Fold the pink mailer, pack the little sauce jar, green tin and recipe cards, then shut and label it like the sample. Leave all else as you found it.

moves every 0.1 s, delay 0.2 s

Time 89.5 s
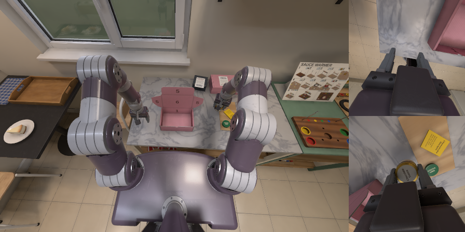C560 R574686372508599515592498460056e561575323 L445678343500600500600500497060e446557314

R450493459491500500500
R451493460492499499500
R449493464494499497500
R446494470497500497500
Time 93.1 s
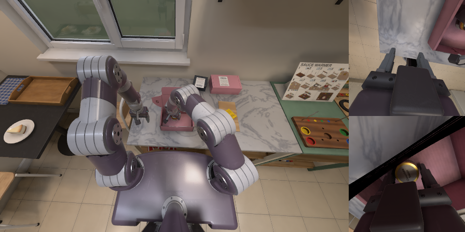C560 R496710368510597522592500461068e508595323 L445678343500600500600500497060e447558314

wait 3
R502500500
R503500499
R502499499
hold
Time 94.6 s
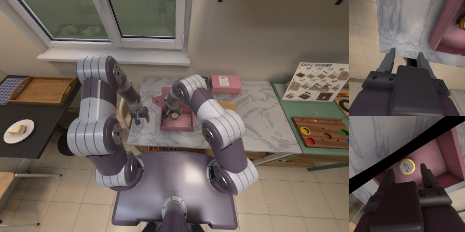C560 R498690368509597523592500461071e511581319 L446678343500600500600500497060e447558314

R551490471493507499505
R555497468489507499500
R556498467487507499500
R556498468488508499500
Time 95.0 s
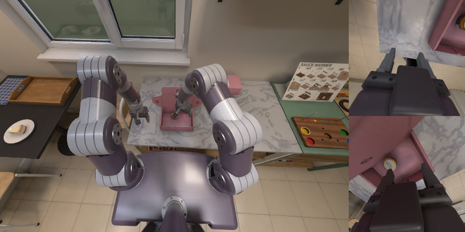C560 R516681358511598514589497454076e521567315 L445678344500600500600500497060e447558314

R556499470490508500503
R557501476492508502500
R559504483494508503500
R560508493497509503500
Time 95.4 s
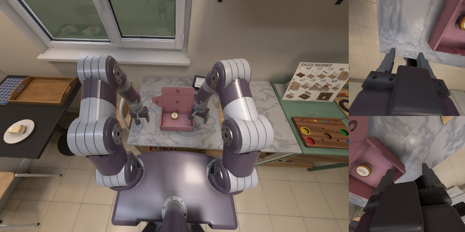C560 R540681345510599497583490445079e535562315 L445678343500600500600500497060e447558314

R559511501500509502500
R558512511506508500500
R557514517511507498500
R555514519511507497500
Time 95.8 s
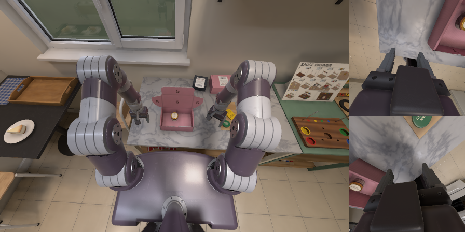C560 R565685343504600494576493435079e554564317 L445678343500600500600500497060e446558314

R550512518508506497500
R540510514504505498500
R528507509501504499500
R515503504
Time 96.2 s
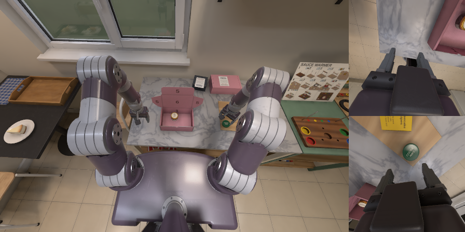C560 R587691351507600507569500428079e569571318 L445678343500600500600500497060e446557314

hold
hold
hold
R500499499
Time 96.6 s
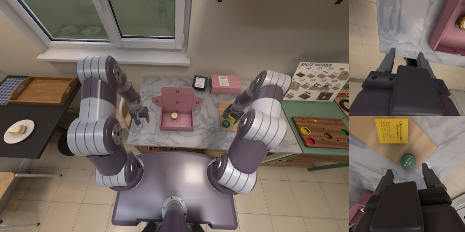C560 R593693353507600507568500426079e573575318 L445678343500600500600500497060e446557314

hold
R501507499
R503520498
R503530498
R502533499
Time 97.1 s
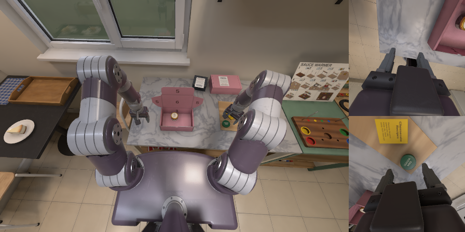C560 R593694353508599507568500426079e574576319 L445678343500600500600500497060e446558314

R501529499
R500520499
R500511499
hold
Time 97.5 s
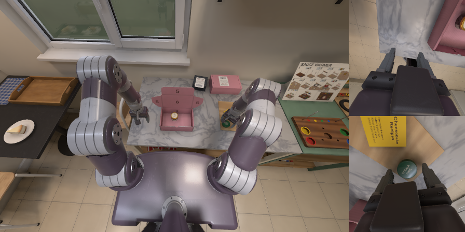C560 R594708353508600506567500426079e576588322 L445678343500600500600500497060e446558314

R499500499
hold
R499499499500500500489
hold
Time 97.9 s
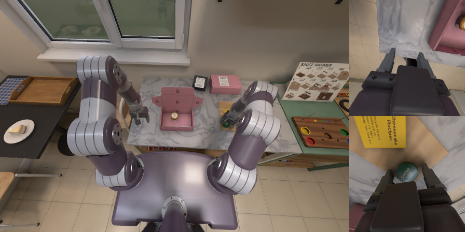C560 R595711353508599507567500426079e577591322 L445678343500600500600500497060e446557314

hold
hold
R500499499501500500484
hold
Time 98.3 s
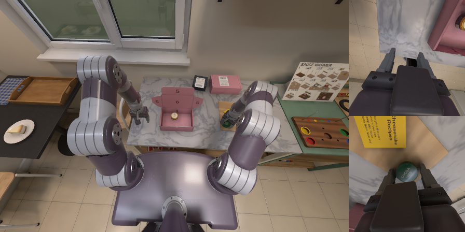C560 R595711353508599507567500426068e577591322 L445678343500600500600500497060e446558314

hold
hold
R499499499500500500495
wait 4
R499499500
hold
hold
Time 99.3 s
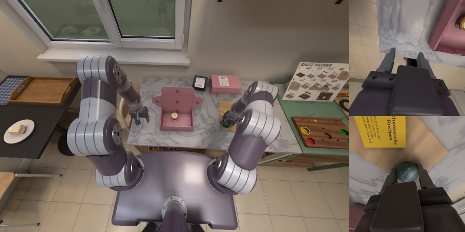C560 R595711353508599507567500426056e577591322 L445678343500600500600500497060e446558314

hold
R499484499
R498468499
R492456499500498500500
R482452499499496500500
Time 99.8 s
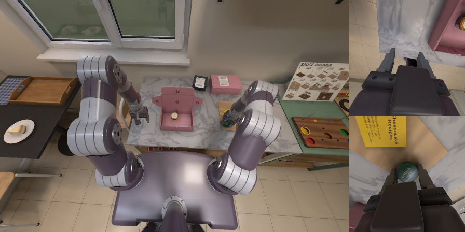C560 R594709353508599507567500426056e576588322 L445678343500600500600500497060e446557314

R463463499497492501500
R445479500495489502500
R436487500494487502500
R435488499494486502500
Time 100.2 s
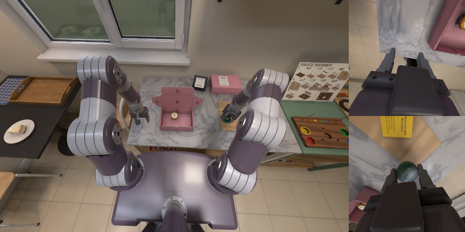C560 R586691353507600507572499431056e569573319 L445678344500600500600500497060e446558314

R436488499496486502500
R436488499499486501500
R436489499501486500500
R435492499501486500500
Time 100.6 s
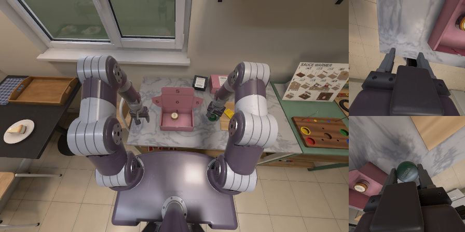C560 R558686353505600500585496447056e551567320 L445678343500600500600500497060e446558314

R435495500502486501500
R435498500503486502500
R435501500504486502500
R435503499504487502500
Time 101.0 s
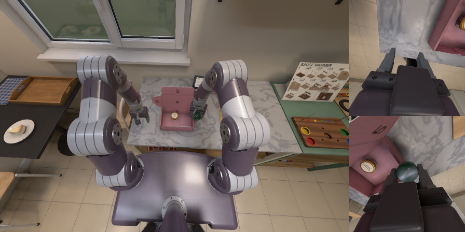C560 R531682354506600503594495466056e533565318 L445678343500600500600500497060e447558314

R437504498503487502500
R442505498502488502500
R454505498502490502500
R467503498501493502500
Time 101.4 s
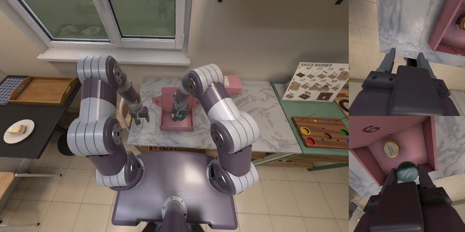C560 R503684354503600509599498485056e517568315 L445678343500600500600500497060e447558314

R482501499500496501500
hold
hold
R501499499
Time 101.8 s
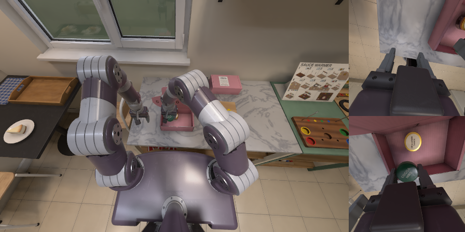C560 R488685354501599510600499496056e509571314 L446678343500600500600500497060e447558314

hold
hold
R501499499
R502499499
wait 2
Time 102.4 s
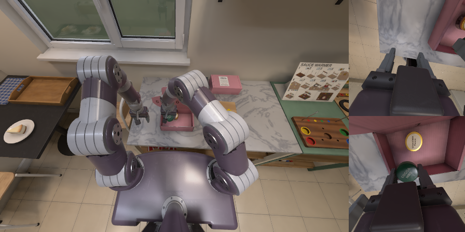C560 R487685354501599510600500496056e508571314 L445678343500600500600500497060e447558314

hold
R500511498
R499524498
R500534499
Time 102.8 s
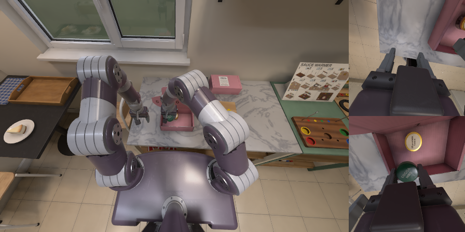C560 R488686354501599510600500496056e509571314 L445678343500600500600500497060e447558314

R500538499
R501537499
R501532499
R501524499
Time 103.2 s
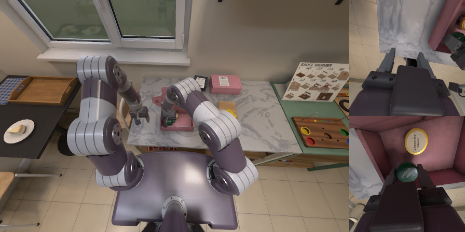C560 R487701353501600510600499496056e506582317 L446678343500600500600500497060e447558314

R501516498
R501510498
R501507499
R501504500
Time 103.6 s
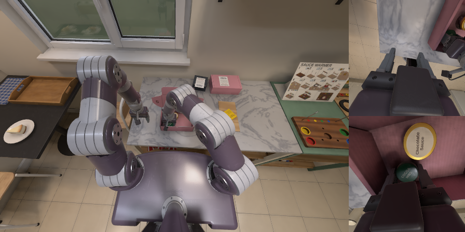C560 R487711353501599510600499496056e504592320 L445678343500600500600500497060e447558314

R501502500500500500512
Re498501504 Le500501499
hold
hold
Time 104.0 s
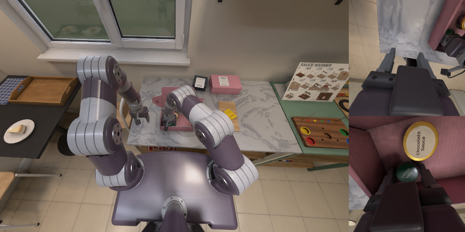C560 R487713354501599510600500496068e504594320 L445678344500600500600500497060e447558314

hold
hold
R501486499
R501470500
R500454499
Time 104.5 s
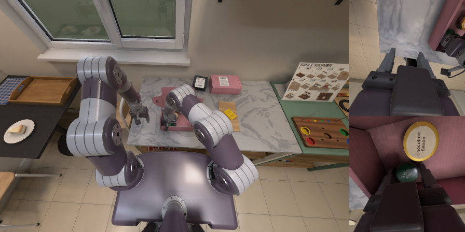C560 R487713354501600510600500496068e504594321 L445678344500600500600500497060e447558314

R503446498500499500504
R517449499500497500500
R534459500499496500503
R550474501497494499500
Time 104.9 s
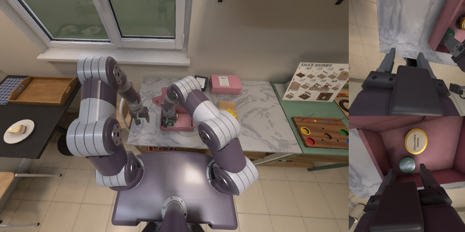C560 R488695353500599511600500497073e507578317 L446678343500600500600500497060e447558313

R560487501496492499500
R564493501495491499500
R564495502496491499504
R564498505497491499500
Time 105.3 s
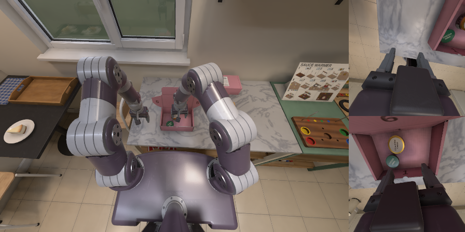C560 R507683354500600508600500506076e520566317 L445678344500600500600500497060e447558314

R564501508499492500500
R563503511501492500500
R562506514502491500500
R561508515501491499500
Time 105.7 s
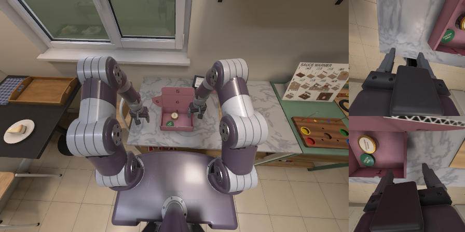C560 R535683356499600503598501519080e538565320 L445678343500600500600500497060e447558314

R561509516501491499500
R562509517501491499500
R562509517500492499500
R561509517500492498500
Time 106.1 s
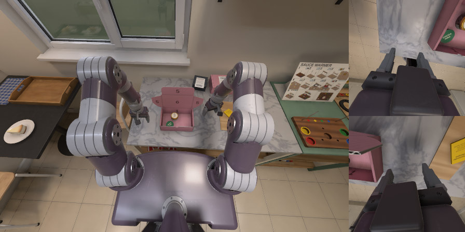C560 R561686363497600505595501532080e556570323 L445678343500600500600500497060e446558313

R561509516500491498500
R558509515500491499500
R554508514500493499500
R543506511500494499500
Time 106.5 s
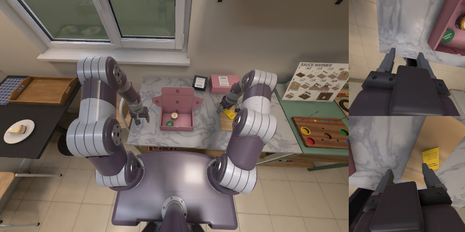C560 R587690370498600504590501544080e571581324 L445678343500600500600500497060e446558313

R531504508500496499500
R516501504
R505500501501499499500
R500499499
